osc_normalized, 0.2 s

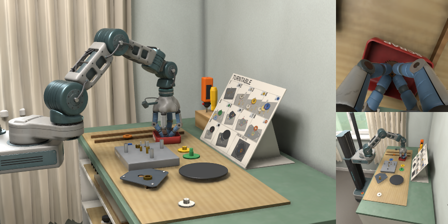R 599 84 36, 0 0 -100, 54 84 0, 10, tips 0 -13 157, 14 0 157, 0 15 157, -15 0 155. Base. Camera -41 -1891 578, 30 93 -21, 95 -32 -2

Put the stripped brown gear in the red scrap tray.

[0.000, 0.000, 0.000, 0.000, 0.000, 0.000, 0.85, 0.000, -0.046, 0.015, 0.060, 0.000, 0.023, -0.006, 0.066, 0.027, -0.041, 0.000, 0.015, 0.000, 0.000, 0.000]
